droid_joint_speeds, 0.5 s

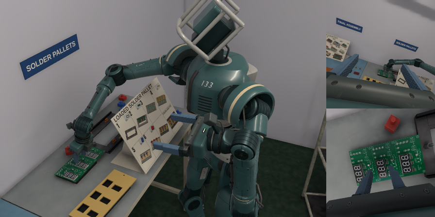R joints 77 37 -97 77 65 -76 -78, 566 -277 73, 17 -25 -95, -82 -57 0, 41. L joints 38 34 30 121 -83 91 -4, 409 276 512, 60 -80 -7, -79 -60 10, 110. Torso joints 498. Base. Camera 740 893 1041, -39 -74 -55, -87 48 -4

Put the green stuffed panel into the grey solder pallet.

[-0.11, -0.10, -0.10, -0.12, -0.27, 0.10, 0.15, 0.62, 0.00, 0.00, 0.00, 0.00, 0.00, 0.00, 0.00, 0.00, 0.000, 0.000, 0.000, 0.000]
